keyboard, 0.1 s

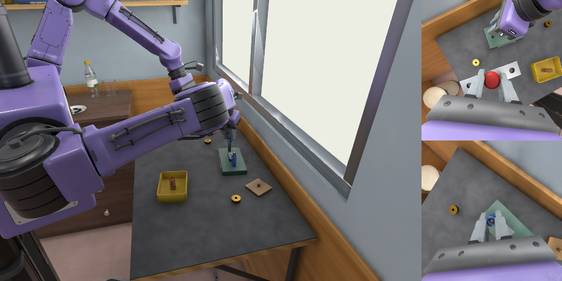R 65 467 853, 19 93 32, 86 0 -51, 18. L -77 372 904, 34 93 -15, -41 0 -91, 33. Base. Camera 558, -1 50 87, 100 2 0

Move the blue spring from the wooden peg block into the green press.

R> f8 x6 L> x11
